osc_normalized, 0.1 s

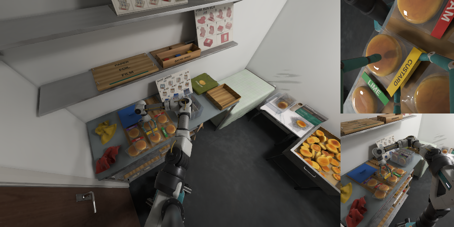R 337 -424 60, -40 31 -87, 68 -53 -50, 77, tips 0 -44 200, 40 23 200, -40 23 200. Base. Head -68 56. Camera 17 -77 1054, 20 -51 -84, -93 -37 0

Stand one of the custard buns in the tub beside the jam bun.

[0.004, 0.000, 0.004, 0.000, 0.000, 0.000, 0.35, 0.000, 0.025, 0.000, -0.023, -0.011, 0.000, 0.023, -0.011, 0.000, 0.000, 0.000, 0.000, 0.000, 0.000]
